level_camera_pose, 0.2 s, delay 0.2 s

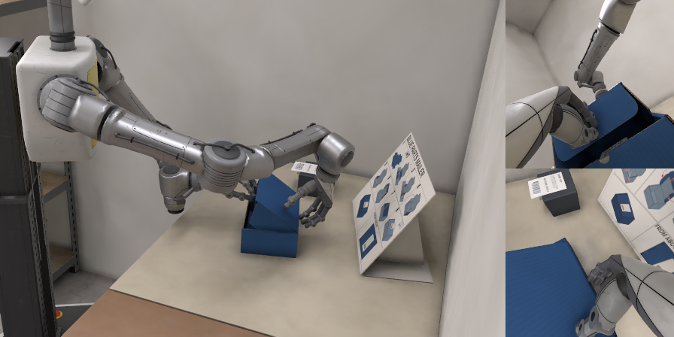R 166 819 1467, -73 68 -7, 60 68 41, 77, tips 11 4 134, 25 96 135, 6 98 135, -12 98 131. L 34 794 1506, 84 54 -7, -54 84 4, 0, tips 17 -43 134, 24 -58 135, 6 -60 135, -11 -61 131. Base. Camera 1696, 2 43 90, 100 -5 0
R541705617427568493560568541077t500500500i500500500m500500500r500500500 L509698627584554493446584504000t500500500i500500500m500500500r500500500 B500500500

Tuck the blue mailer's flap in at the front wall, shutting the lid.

R541705617427568493560568542073i501492501 L509699627583555494445584505004t500501500i501496501m501499500
